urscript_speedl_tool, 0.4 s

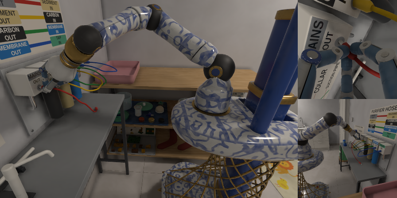R -356 209 503, -75 62 21, 61 78 -15, 5, tips 0 -5 144, 11 7 146, -13 6 146. Base. Camera 1226, 0 46 89, 100 -1 0

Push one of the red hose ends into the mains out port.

speedl(in_tool([0.002, 0.011, -0.011, 0.00, 0.00, 0.00]), a=5)
rq_move(246)
set_thumb([0.000, 0.000, 0.000])
set_index([0.000, 0.000, 0.000])
set_middle([0.000, 0.000, 0.000])
set_base([0.000, 0.000, 0.000])
